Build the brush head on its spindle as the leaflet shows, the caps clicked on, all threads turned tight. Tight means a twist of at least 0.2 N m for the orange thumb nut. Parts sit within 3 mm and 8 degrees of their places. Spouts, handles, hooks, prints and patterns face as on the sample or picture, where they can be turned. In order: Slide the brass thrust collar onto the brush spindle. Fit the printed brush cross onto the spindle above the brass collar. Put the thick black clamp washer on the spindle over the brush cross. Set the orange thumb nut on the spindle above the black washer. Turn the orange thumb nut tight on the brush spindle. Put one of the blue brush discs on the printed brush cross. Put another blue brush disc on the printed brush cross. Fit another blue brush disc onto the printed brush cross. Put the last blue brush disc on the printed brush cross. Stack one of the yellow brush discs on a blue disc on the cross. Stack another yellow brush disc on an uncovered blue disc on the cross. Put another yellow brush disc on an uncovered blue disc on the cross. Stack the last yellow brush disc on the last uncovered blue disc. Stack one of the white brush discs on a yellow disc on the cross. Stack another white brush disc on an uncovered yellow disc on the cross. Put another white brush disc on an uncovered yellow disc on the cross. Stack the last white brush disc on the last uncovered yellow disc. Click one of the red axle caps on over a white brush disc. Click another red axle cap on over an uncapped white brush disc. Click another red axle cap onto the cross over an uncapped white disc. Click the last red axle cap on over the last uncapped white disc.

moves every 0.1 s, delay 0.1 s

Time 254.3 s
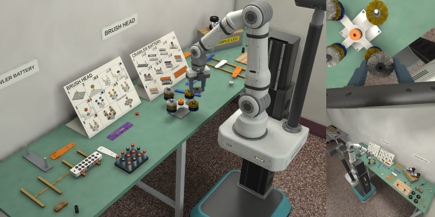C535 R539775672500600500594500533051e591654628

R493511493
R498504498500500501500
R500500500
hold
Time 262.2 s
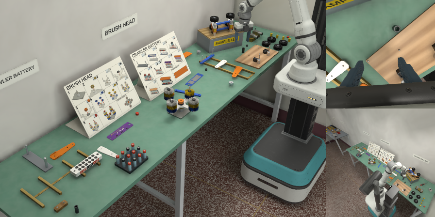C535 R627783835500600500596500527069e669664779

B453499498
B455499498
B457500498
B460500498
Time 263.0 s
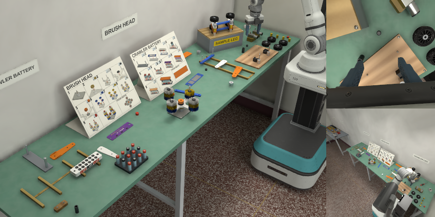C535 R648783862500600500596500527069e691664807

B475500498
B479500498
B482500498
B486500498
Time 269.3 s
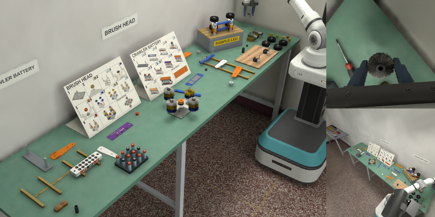C535 R657783948499600500597501523050e693710866

R485459463500492500500
R482468455500488500500
R479475450500487500500
R478479448499487500500
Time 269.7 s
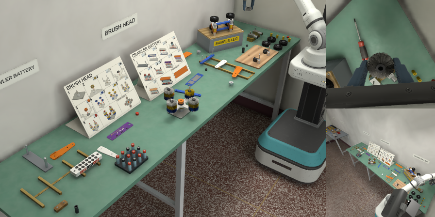C535 R650767933499600500594500534050e693693854

R479479448499488500500
R479479448500489500500
R479480448500489500500
R478480447500489500500
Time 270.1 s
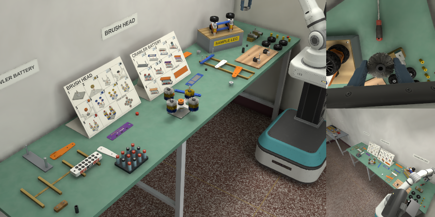C535 R641759911499600501587500550050e692679839

R478482448499489500500
R478485447499489500500
R478490446499488500500
R478495445500488500500
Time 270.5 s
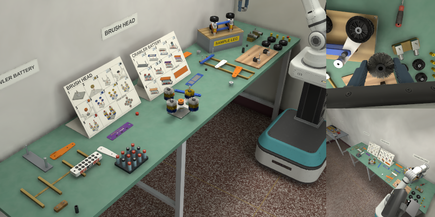C535 R632753890499600500578500563050e692670825

R478500445500488500500
R477505446499488500500
R477510446499488500500
R478516447499489500500
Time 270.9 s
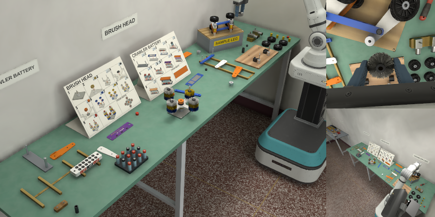C535 R623753868500600500566500575050e691666814

R479519448500489500500
R479523450500489500500
R479524450500489500500
R479525450499489500500
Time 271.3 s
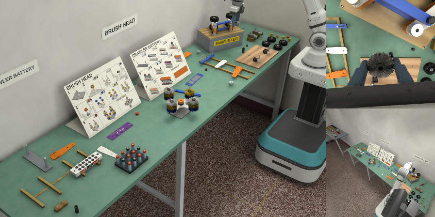C535 R614762847500600500553500585050e688665806

R480525450499489500500
R480525450500489500500
R479525450500490501500
R479524450500490501500
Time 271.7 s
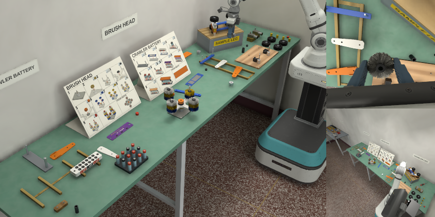C535 R605772826500600500539499592050e681667801

R480524452499490500500
R483521458499491500500
R487516468499493500500
R493508482500496501500
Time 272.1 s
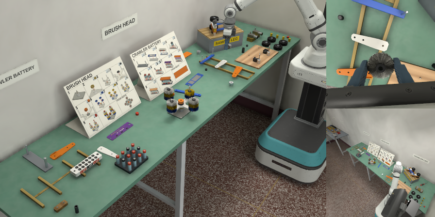C535 R597781808500600500527500596050e673671794

hold
hold
hold
hold
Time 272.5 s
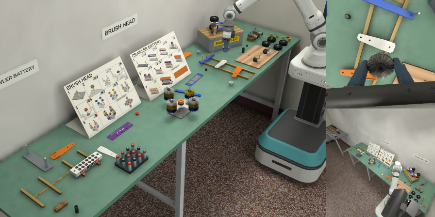C535 R596783805499600500525500597050e671672792

hold
B502500500
B509500500
B518500500
B528500500
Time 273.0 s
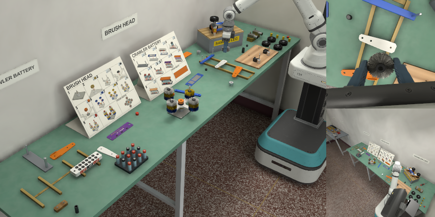C535 R595782804499600500525500597050e670672791

B536500501
B543500501
B549500501
B553500501
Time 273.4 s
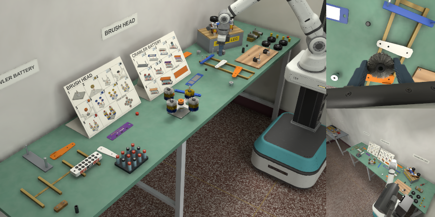C535 R585783791499600500525500597050e662672780

B554500502
B554500502
B552500502
B547500502
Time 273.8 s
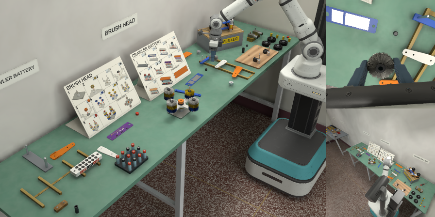C535 R571783774499600500525500597050e648672763

B541500503
B533501503
B524501503
B514501502
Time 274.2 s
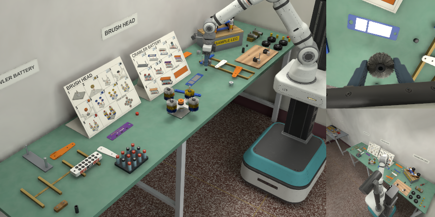C535 R561783761500600500524500597050e638672750

hold
hold
hold
R497488492 B500500500
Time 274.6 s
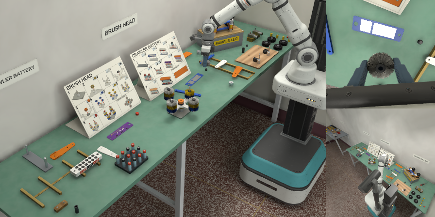C535 R560783759499600500524500597050e635672747

R493477482500499500500
R487479468500496500500
R482491457500492500500
R478498449500490500500
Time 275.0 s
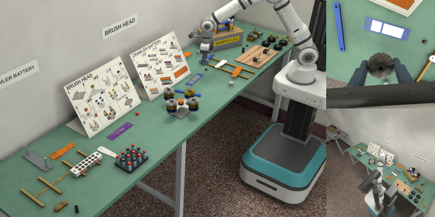C535 R557776751499600500521500598050e637671744

R478499446500491500500
R478498446499491500500
R477498446499491500500
R477498446499491500500
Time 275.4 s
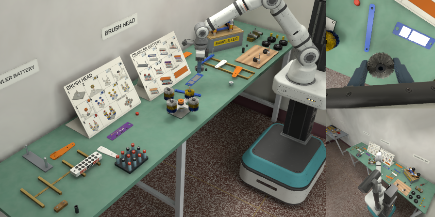C535 R547775729500600500507500600050e630675735

R477498445500492500500
R478499446500492500500
R479500448500492500500
R484505461499494500500
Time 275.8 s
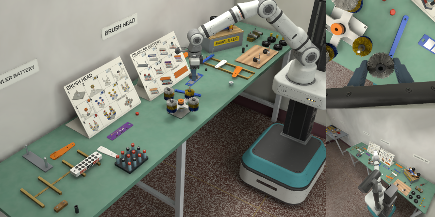C535 R538775707500600500496500600050e623683725

R489510475499496500500
R495509489
hold
hold
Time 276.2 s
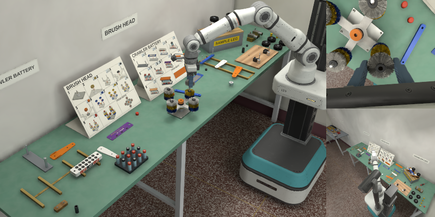C535 R533778697500600500491500600050e618689719

hold
hold
hold
R500504500
R500509500
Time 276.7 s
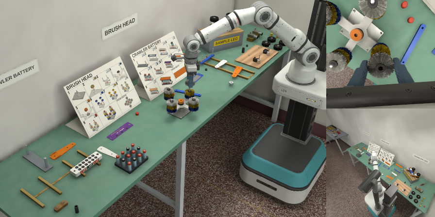C535 R533777698500600500491500600050e618689719

R501510500
R501507500
R500504500
hold
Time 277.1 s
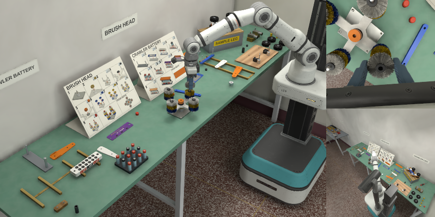C535 R534781698500600500491500600050e617690719

hold
hold
R500507501
R500514500
R500516500
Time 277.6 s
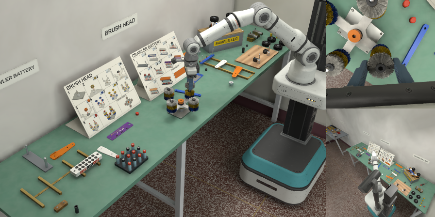C535 R533782698500600500491500600050e617691719

R500512500
hold
R501502500
hold
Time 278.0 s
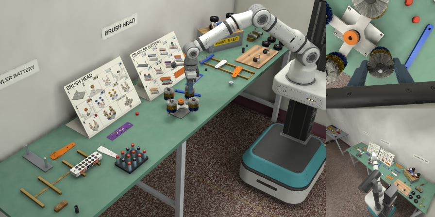C535 R533787698500600500491500600050e616693718

hold
R500500500500500500513
hold
hold
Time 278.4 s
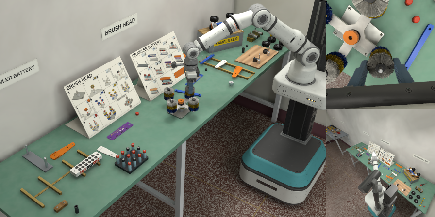C535 R533787698500600500491500600055e616692718

hold
R500497501
R500483501
R501466502
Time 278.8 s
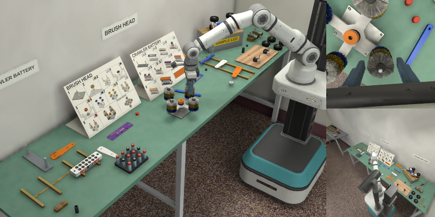C535 R533787698500600500491500600063e616692718

R506453507
R513452514500500500469
R521466523501505500500
R526484528501510500500
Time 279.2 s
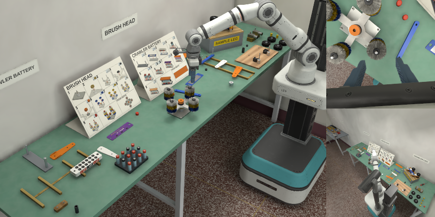C535 R537769701500600500491500600055e622685721

R528499531502515501500
R529506533502517501500
R533511537502518501500
R536514541502517501500
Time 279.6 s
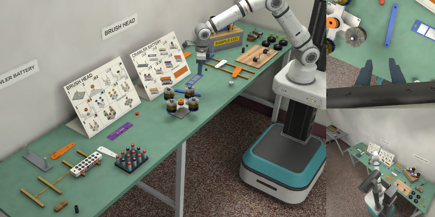C535 R549769714499600502512498599032e632675726

R538515543502517501500
R539514543502517500500
R539514543501516500500
R539514543501516501500
